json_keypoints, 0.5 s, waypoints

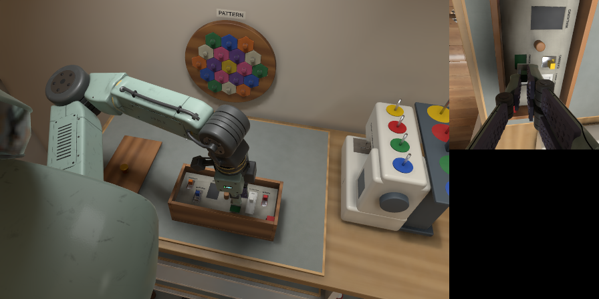R 489 -207 134, 13 -9 -99, 99 1 13, 7. Base. Camera 70 -277 788, 64 15 -76, 23 -97 0
{"arm": {"points": [472.9, -195.8, 252.1, 475.3, -207.1, 131.9, 502.0, -206.7, 135.4]}, "base": [0.0, 0.0, 0.000]}

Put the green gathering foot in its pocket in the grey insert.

{"arm": {"points": [472.8, -196.3, 225.3, 478.4, -207.5, 105.5, 498.7, -207.2, 108.2]}, "base": [-0.1, -0.1, 0.000]}
